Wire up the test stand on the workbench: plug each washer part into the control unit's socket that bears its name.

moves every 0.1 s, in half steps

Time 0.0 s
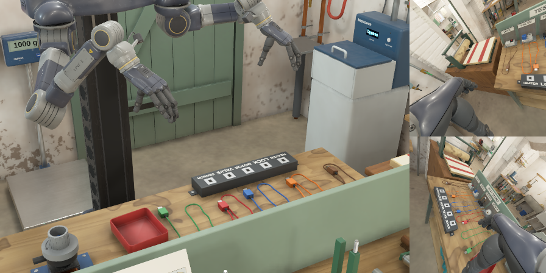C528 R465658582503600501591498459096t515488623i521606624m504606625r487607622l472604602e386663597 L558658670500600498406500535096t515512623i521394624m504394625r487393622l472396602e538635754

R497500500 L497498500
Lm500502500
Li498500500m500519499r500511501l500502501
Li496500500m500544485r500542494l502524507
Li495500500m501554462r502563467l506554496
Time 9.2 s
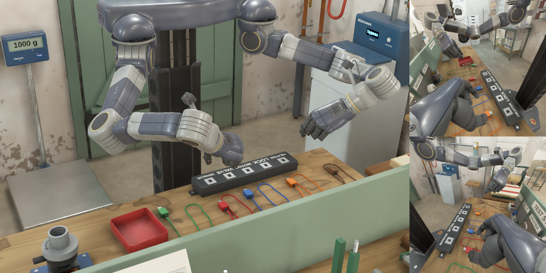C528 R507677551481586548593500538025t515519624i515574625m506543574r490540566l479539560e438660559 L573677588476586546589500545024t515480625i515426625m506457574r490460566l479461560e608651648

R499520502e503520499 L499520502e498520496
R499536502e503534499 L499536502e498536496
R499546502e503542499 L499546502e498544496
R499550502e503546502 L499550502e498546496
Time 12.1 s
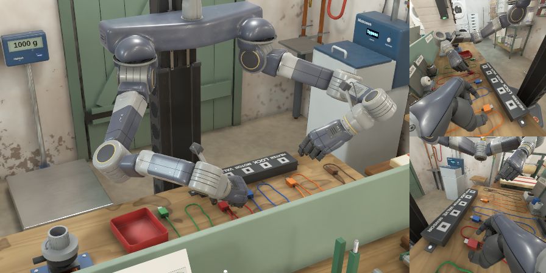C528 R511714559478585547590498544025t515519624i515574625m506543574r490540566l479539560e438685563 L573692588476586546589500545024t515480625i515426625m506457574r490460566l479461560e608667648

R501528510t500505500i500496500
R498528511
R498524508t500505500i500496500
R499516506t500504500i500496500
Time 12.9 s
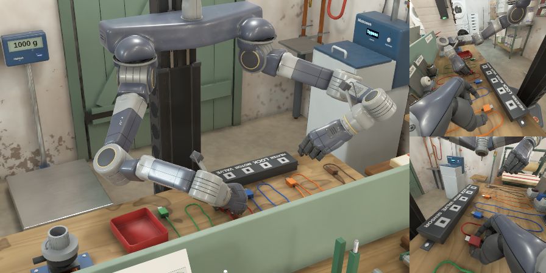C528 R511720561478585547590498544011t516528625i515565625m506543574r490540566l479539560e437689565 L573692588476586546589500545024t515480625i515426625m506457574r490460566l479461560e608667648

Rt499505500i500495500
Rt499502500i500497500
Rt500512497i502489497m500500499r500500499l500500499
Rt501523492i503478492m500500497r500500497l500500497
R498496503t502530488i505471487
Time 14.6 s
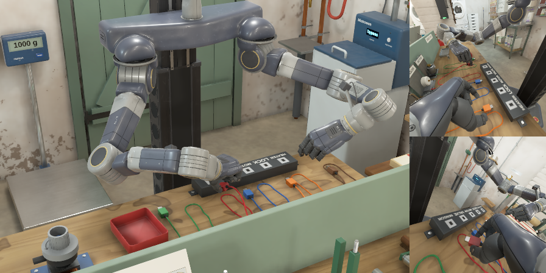C528 R510703562512595528557470577008t515531624i515562626m506545564r490541556l478541552e433689566 L573692587476586546589500545024t515480625i515426625m506457574r490460566l479461560e608667648

R490474513492480471500e480488497
R488474516492480471500e483494501
R488476519492480471500e478492501
R486482522491478473500e481498505
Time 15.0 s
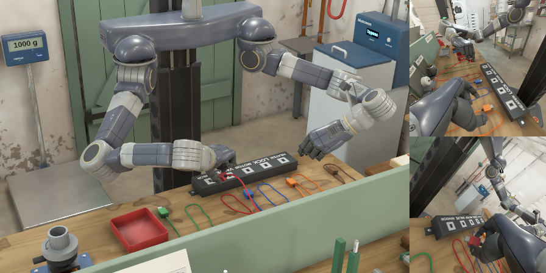C528 R509697565529592525537465586009t515531624i515562626m506546563r490543556l478542551e428686565 L573692587476586546589500545024t515480625i515426625m506457574r490460566l479461560e608667648

R485486524489478472500e485508509
R484490526490478470500e478504510
R483492527492480471500e476502509
R483496527492480471500e478506512
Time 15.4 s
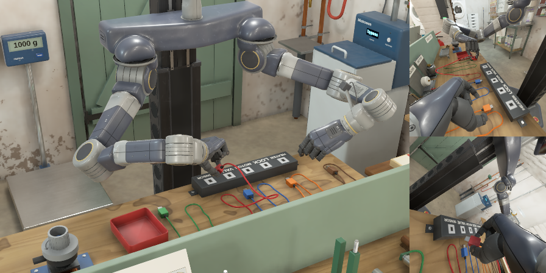C528 R506695571545586524514467593009t515531624i515562626m506546563r490543556l478542551e423687568 L573692587476586546589500545024t515480625i515426625m506457574r490460566l479461560e608667647

R483500527492478471500e478504512
R485502528491478473500e480508513
R485504528491480473500e488516516
R483506527492478471500e482510515
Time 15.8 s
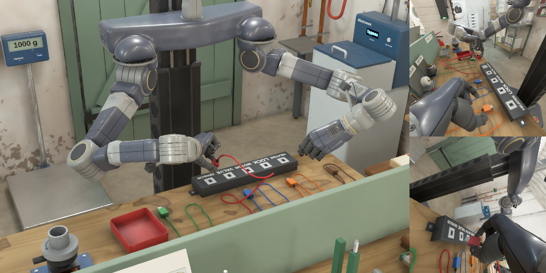C528 R503695577559577526492473596009t515531624i515562626m506546563r490543556l478542551e418690571 L573692587476586546589500545024t515480625i515426625m506457574r490460566l479461560e608667648

R484508526490478470500e480504513
R485512524489480472500e478498512
R487516525491480473500e483504513
R488520519492478471500e493518515
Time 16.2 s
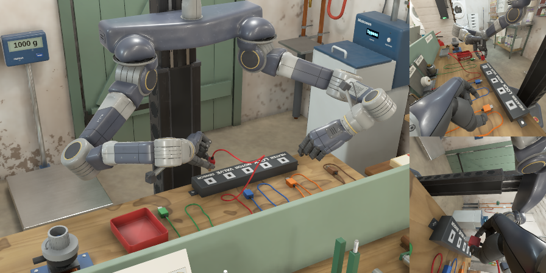C528 R501697581569566530474483595009t515531624i515562626m506546563r490543556l478542551e413691575 L573692587476586546589500545024t515480625i515426625m506457574r490460566l479461560e608667648

R492524514492478471500e504524517
R495524509491480473500
R497520505492484479500
R497512501494490487500
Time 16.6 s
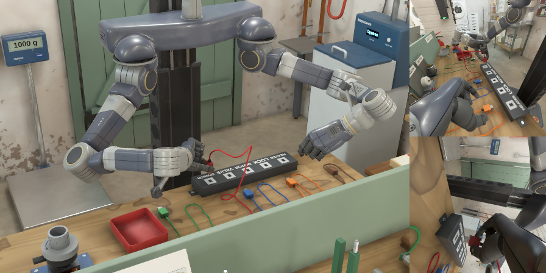C528 R500702584576552539456498590009t515531624i515562626m506546563r490543556l478542551e414696579 L573692587476586546589500545024t515480625i515426625m506457574r490460566l479461560e608667647

R499506502
hold
R499500502
hold
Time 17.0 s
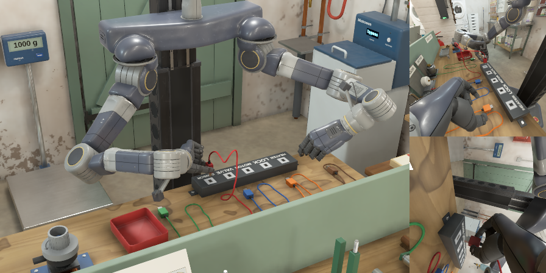C528 R500703584577550539455500589009t515531624i515562626m506546563r490543556l478542551e414697579 L573692587476586546589500545024t515480625i515426625m506457574r490460566l479461560e608667647

hold
hold
hold
hold
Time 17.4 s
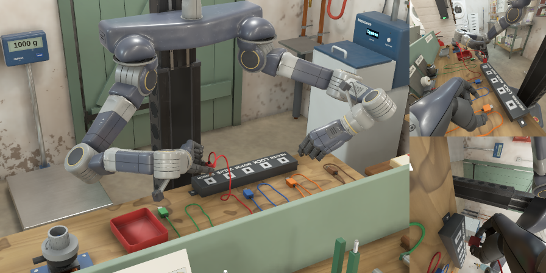C528 R500703584577551539455500589009t515531624i515562626m506546563r490543556l478542551e414697579 L573692587476586546589500545024t515480625i515426625m506457574r490460566l479461560e608667647

hold
hold
R502508501502496501500
R504518500501494503500
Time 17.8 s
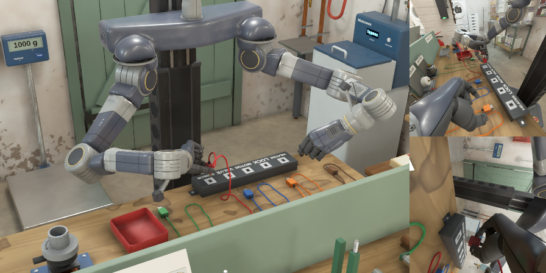C528 R500703584577551540454499589009t515531624i515562626m506546563r490543556l478542551e415697579 L573692587476586546589500545024t515480625i515426625m506457574r490460566l479461560e608667647

R504518500501496503500
R502514501
R499510502
R499508502
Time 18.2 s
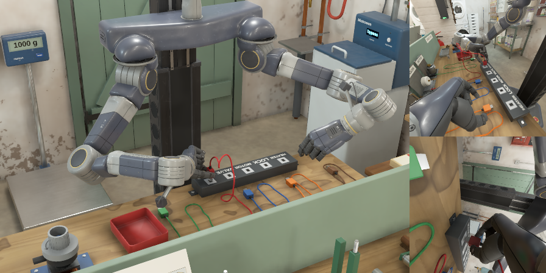C528 R500707584575551542452498588009t515531624i515562626m506546563r490543556l478542551e416698579 L573692587476586546589500545024t515480625i515426625m506457574r490460566l479461560e608667647

R499508502502500501500
R500510500503500502500
R500510500505500503500
R501510498507500504500t503515496i503484495
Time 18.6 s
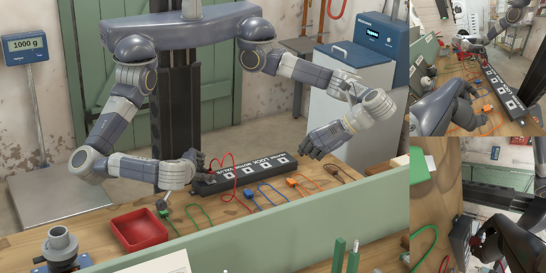C528 R500709584574551543452495588008t514531624i515563626m506546563r490543556l478542551e417698579 L573692588476586546589500545024t515480625i515426625m506457574r490460566l479461560e608667647

R501510498509500505500t503518494i503481493
R501510498507500504500t504521493i504479492e504496493
Rt504523492i504476490
Rt505525491i505473489
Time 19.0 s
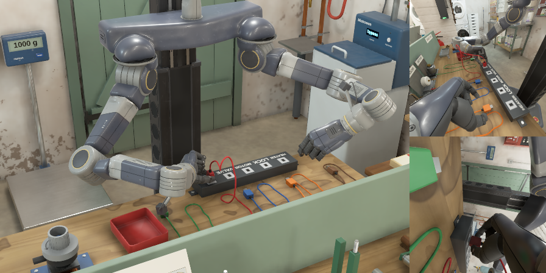C528 R500710583573550546452490587008t514532624i515563626m506546563r490543556l478542551e417698578 L573692588476586546589500545024t515480625i515426625m506457574r490460566l479461560e608667647

Rt506528489i506471487
hold
hold
hold
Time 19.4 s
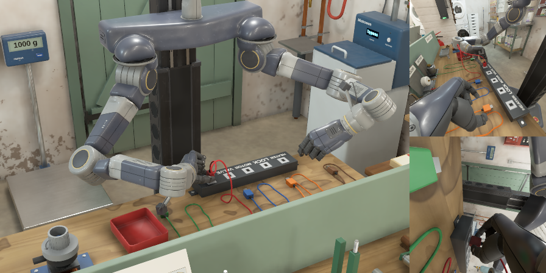C528 R500710583573550546452490587007t514532624i515562626m506546563r490543556l478542551e417698578 L573692588476586546589500545024t515480625i515426625m506457574r490460566l479461560e608667647

hold
hold
Rt506526490i505473488
R501502503494500499500t503513497i502486496
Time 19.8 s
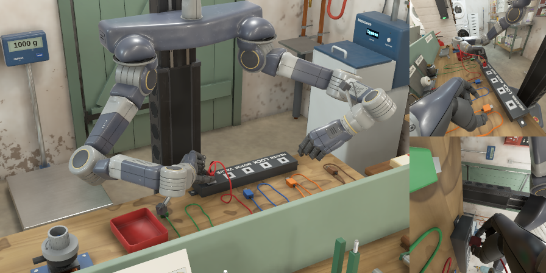C528 R501710583573550546452490587007t514532624i515563626m506546563r490543556l478542551e417698578 L573692588476586546589500545024t515480625i515426625m506457574r490460566l479461560e608667647

R499498506489500495500t500499500i499500500
R500498504490500496500t500499500i500502500
Rt500498500i500503500
Rt500497500i500503500
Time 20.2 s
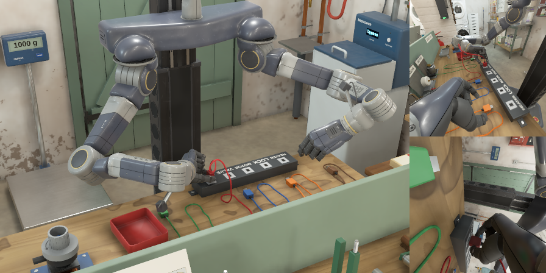C528 R501710584574551543452496588011t514530624i515565626m506546563r490543556l478542551e417698579 L573692587476586546589500545024t515480625i515426625m506457574r490460566l479461560e608667647

Rt500496500i500503500m500499503r500499502l500499502
R498498503m500499504r500499504l500499503
Rm500499507r501497505l501498506
Rt501500500m500500505r500499506l501499504
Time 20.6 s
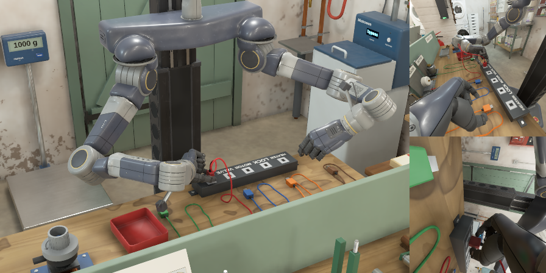C528 R500710584574551543452496588016t514526624i515569626m506544569r490540561l478540556e417698579 L573692587476586546589500545024t515480625i515426625m506457574r490460566l479461560e608667647

R499498502t501500500m500501504r500500504l500500503
R499488502502502501500i500499499m500500502r500501503l500500502
R501476503502504501500m500500502r500500502
R501472503502504501500m500500502r500500502
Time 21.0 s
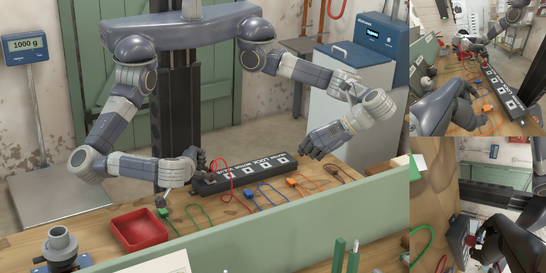C528 R501706584575552542454495588015t515526624i515568625m507544572r490541565l478540558e416698579 L573692587476586546589500545024t515480625i515426625m506457574r490460566l479461560e608667647

R501474503503502502500t500504500i500496500m500499503r500499502l501499502
R502484501t500511500i500490500
R502494501t500504500i500495500
R502500501t501517495i502485495m500500498r500500498l500500498
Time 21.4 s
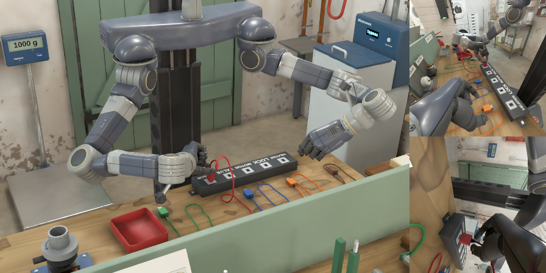C528 R501704584574552543454493589004t515533624i516560625m507543574r490540566l479539560e417697577 L573692587476586546589500545024t515480625i515426625m506457574r490460566l479461560e608667647

Rt500503500i500497500m499500500r500500499l500500499
Rt501513496i502488496m500500499r500500498l500500499
R499502502t503525488i505476488m500500497r500500497l500501498
R499504502t505534481i507467480l501501497
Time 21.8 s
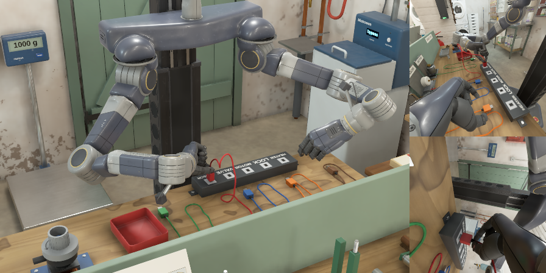C528 R501704584574551543454493589000t515540623i516555624m506543571r490540563l478540557e417697577 L573692588476586546589500545024t515480625i515426625m506457574r490460566l479461560e608667647

R499506502t505531483i507469482m500500497r500500497
R500508500t504529485i506471484m500500497r500500497l501501498
R500512500t504527487i506473486m500500497l500500498e498498499
R501518498t503524489i505476488m500500497r500500497l500500498
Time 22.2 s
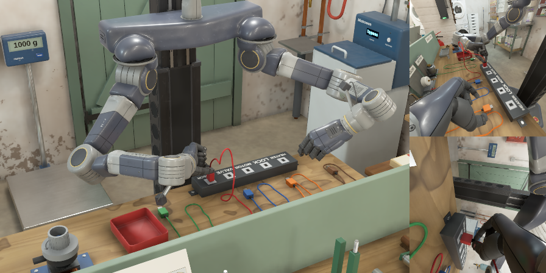C528 R501704584575551543454493588000t515540623i516555624m506544568r490540560l479540555e417697577 L573692588476586546589500545024t515480625i515426625m506457574r490460566l479461560e608667647

R500522496t503520491i504479490m500500497l500500498
R499522497t502518493i503481492m500500497r500501498l500501498
R500524496t502515494i503483493m500500497r500501498l500501498
R501528494498502503500t503513495i500483493m500501498
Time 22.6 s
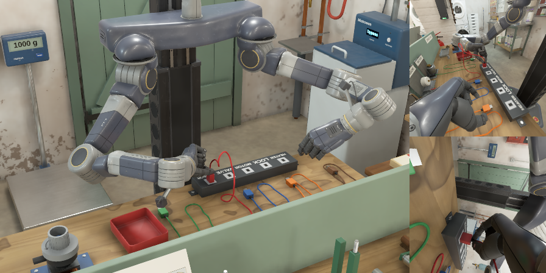C528 R501706584575550544454493588000t513541623i518556625m507544564r490541557l478541552e417697578 L573692588476586546589500545024t515480625i515426625m506457574r490460566l479461560e608667647

R501532491t502512495i499485494m500501498r499501499l500501499
Rt505511496
Ri503484494r500502499
Rt504511496i503482493
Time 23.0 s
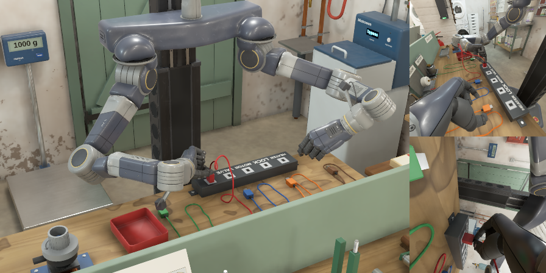C528 R501706583575549544454492588000t513543622i516558625m507545563r490542556l478542551e417697578 L573692588476586546589500545024t515480625i515426625m506457574r490460566l479461560e607667647

hold
hold
hold
Rt504510496
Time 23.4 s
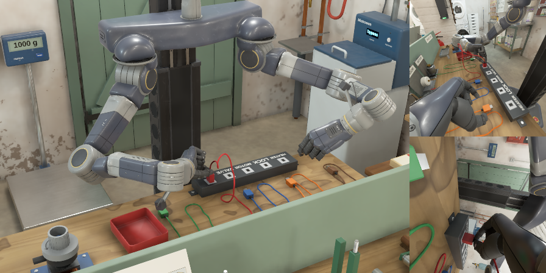C528 R501706583575549544454492588000t512543622i516558625m507545563r490543556l478542551e417698578 L573692588476586546589500545024t515480625i515426625m506457574r490460566l479461560e607667647

hold
Ri503483494
Rt504509497
hold
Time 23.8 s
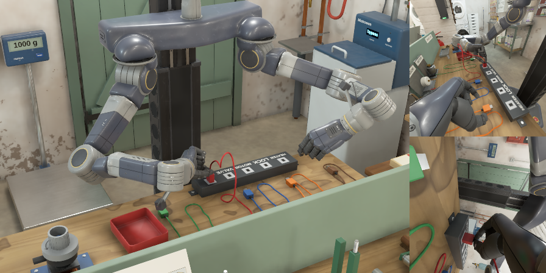C528 R501706583575549544454492588000t513544622i516558625m507545563r490543556l478542551e417697578 L573692588476586546589500545024t515480625i515426625m506457574r490460566l479461560e607667647

hold
Rt504508497i503484494
Rt504507498i503485495
Rt504506498
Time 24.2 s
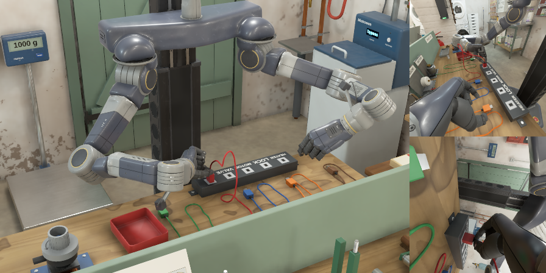C528 R501706583575549544454492588000t513544622i516559625m507545563r490543556l478542551e417697578 L573692588476586546589500545024t515480625i515426625m506457574r490460566l479461560e607667647

hold
Rt503505498i502486496
Rt503504498i502487496
Rt503504499
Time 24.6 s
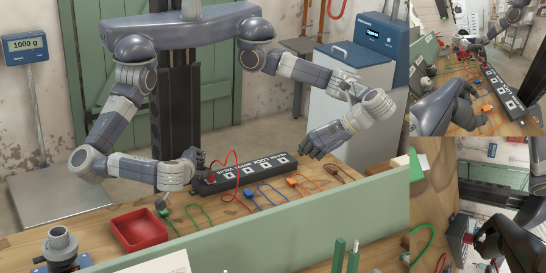C528 R501706583575549544454492588000t513544622i516559626m507545563r490543556l478542551e417697578 L573692588476586546589500545024t515480625i515426625m506457574r490460566l479461560e607667647

Rt503503499i502488496
hold
R504520500t502501500i502490497m500500501
R502514504t502493502i501498499m500499504r499500503l500499501
R501508506t502482502i500509500m500499504r500499504l500499504
R502502508t501478502i499515500m500499508r500498508l501498508
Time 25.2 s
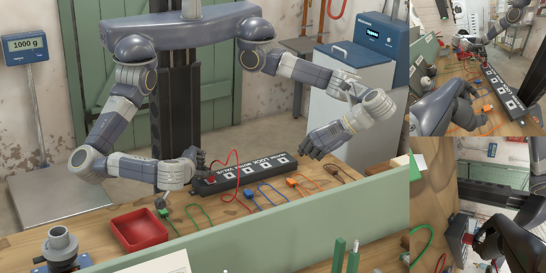C528 R501706583575550543454492589000t515537623i516560625m507544566r490542558l478541553e417698578 L573692587476586546589500545024t515480625i515426625m506457574r490460566l479461560e607667647

R498494508t500480501i499517501m500500505r500499504l501498506 L496502502
R491484504t500491500 L492512505
R485474498499502502500i500502500m500500504r500500502l500500501e487480490 L489530507499502502500
R483466494501504506500l500500501e476462483 L483552508
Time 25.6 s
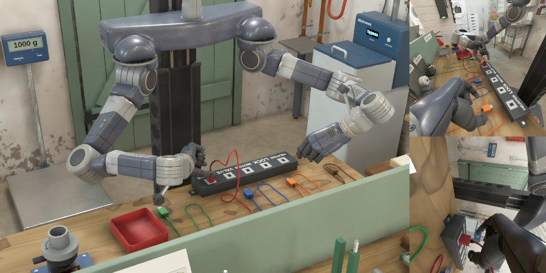C528 R499703583574552542455492589026t515519624i515576626m507543572r490541563l479539559e415696578 L572696588476586546589501545024t515480625i515426625m506457574r490460566l479461560e607669648

R479460492503508511500r500500502e471452482 L480564509499502502500
R477458491505514522500i500499500r500500501e473456486 L480560509
R479458489508520529500r500499501e479462489 L484546507497502501500
R479458489508522529500e480462490 L490530505
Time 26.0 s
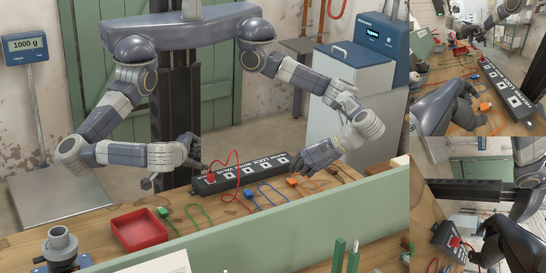C528 R495695581570561537466483593025t515519624i515574626m507543574r490541565l478539559e409686574 L568708589476586545590502543024t515480625i515426625m506457574r490460566l479461560e606676650

R480458487508520529500e480460490 L493516503500502500500
R479460485508520529500e483458490 L496506502
R481462481508522529500e485458491
R484468481508522529500e489460491
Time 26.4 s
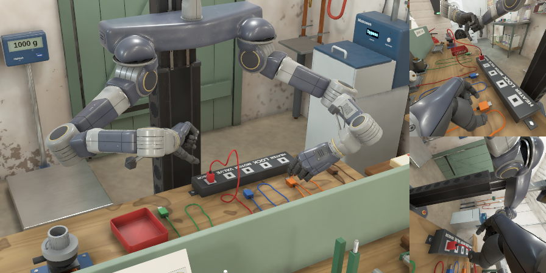C528 R490686576560574530487472595025t515519624i515574626m507543574r490540566l478539559e405677573 L567710590476586546590502543024t515480625i515426625m506457574r490460566l479461560e606678650

R487476483509520527500e491462492
R493484489507516523500
R497492493504512517500
R498496499
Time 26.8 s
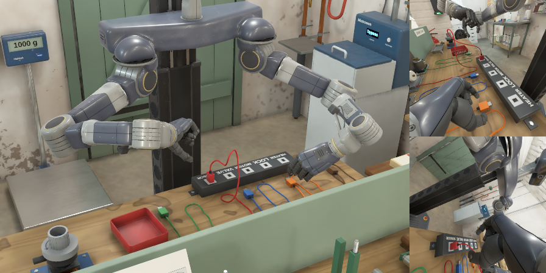C528 R488683573550582527505466594025t515519624i515574626m507543574r490540566l478539559e403670571 L567710590476586546590502543024t515480625i515426625m506457574r490460566l479461560e606678650

hold
R498500503500500500500
hold
R501500503 L499502502
L494506501
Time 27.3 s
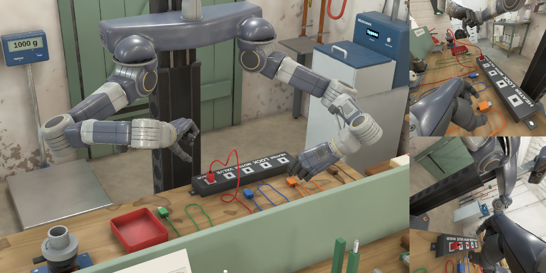C528 R487683573550582527506466594025t515519624i515574626m507543574r490540566l478539559e403670571 L567710590476586546590502543024t515480625i515426625m506457574r490460566l479461560e606678650

L489510503
L483512504501502498500
L483518504
L488526504
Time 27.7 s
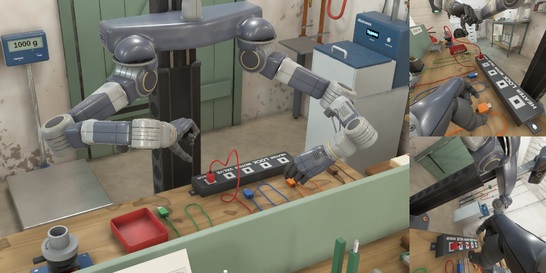C528 R488683573550582527506466594025t515519624i515574626m507543574r490540566l478539559e403670571 L564714590477586546591501542024t515480625i515426625m506457574r490460566l479461560e605679650

L493530507t500494500i500504500
L496528507
L497522505t500494500i500504500
L497514505t500495500i500504500
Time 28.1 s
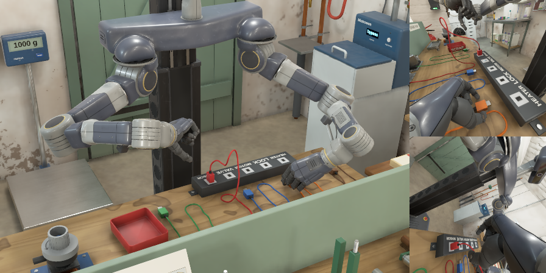C528 R488683573550582527506466594025t515519624i515574626m507543574r490540566l478539559e403670571 L563720591477586546591501542016t515474625i515429625m506457574r490460566l479461560e604683651

L500508504t500496500i500504500
L500504504t500495500i500504500
L498504503t499495500i499504500
Lt499495500i500504500
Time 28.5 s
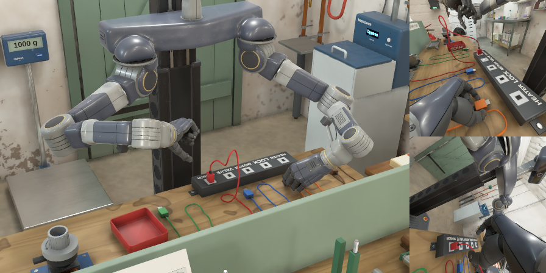C528 R488683573550582527506466594025t515519624i515574626m507543574r490540566l478539559e403670571 L563720591477586546591501542011t516471625i515434625m506457574r490460566l479461560e603683651

Lt499500499i500504500
Lt499500499i500505500
Lt500489497i501507498r500500499l500500499
R500498500501502503500 L498500503t501478494i503516494m500500497r500500497l500500497
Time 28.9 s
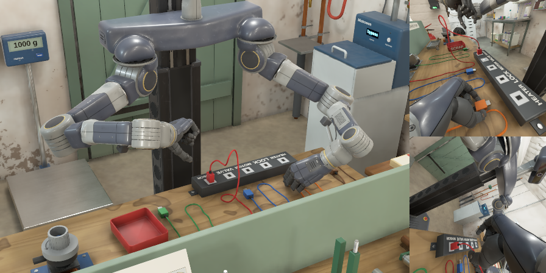C528 R488683573550582527506466594025t515519624i515574626m507543574r490540566l478539559e403670571 L563720591478586546591501542009t516472624i515438625m506457574r490460566l479461560e603683651

R501500498503504507500 L498490503t502469489i504524489e504490498
R502502497503508511500 L498476503496504502500t502470488i504525489m500500497r500500497l501500497
R504502493504512517500 L501460503485510505500m500500497r500500497
R506504490506514518500 L501452506477514507500m500500497r500500497l501499498
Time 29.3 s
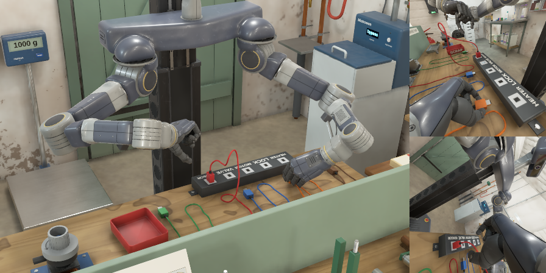C528 R488683572544586527514464592025t515519624i515574626m507543574r490540566l478539559e403668570 L563716591478588543592505538006t515468624i518437625m506456570r490460562l479461556e604681652

R508504486506514518500 L501448506473518509500m500500497r500500497l500500498
R508504486506514520500 L500448504472520511500m500500497r500500497l500500498
R506506487506516520500e506476490 L499450506473520509500e506488501
R506506487505516519500 L499452506473520509500m501500497r499499498l500499498e506488501
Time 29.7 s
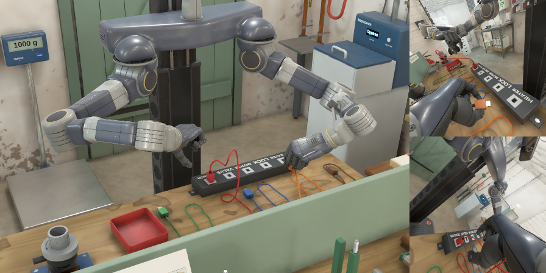C528 R489685568534590527530463588025t515519624i515574626m507543574r490540566l478539559e405664569 L563705591476593527596518522005t513467624i519437625m506456566r491460559l479460554e606680654

R506504487505514519500 L496452507472520511500e503492499
R508504486506514518500 L490454505472522511500
R508506486506514518500 L485456505471522508500t506473489m500499498r500499499l500499499
R507506485505514519500 L477460507471520508500
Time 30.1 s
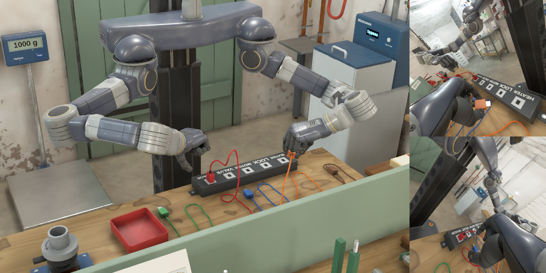C528 R491686565523593528545464582025t515519624i515574626m507543574r490540566l478539559e407660567 L561695591473596510596527501005t513467624i519437625m507456564r490459557l478459552e606679654

R507504485505514519500 L470466507472520511500
R507506485505516519500 L463472507472520511500r500499499
R506506487505514519500 L458480507473520509500
R506506487506514518500 L456488506473520509500e491514495
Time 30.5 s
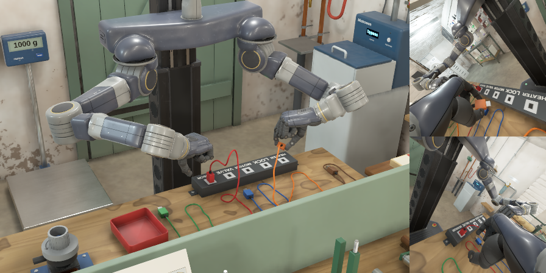C528 R492688561512595530558469575025t515519624i515574626m507543574r490540566l478539559e409657565 L553688592466594494593532480006t513467624i519437625m507455563r490458556l478458551e605682653

R508506486506514518500 L454496507472520511500e490518496
R508506486505514519500 L454500507472520511500
R507504485505514519500 L454502507470520510500t507472489r500499499
R507506485507516519500e518480490 L454502507471520508500
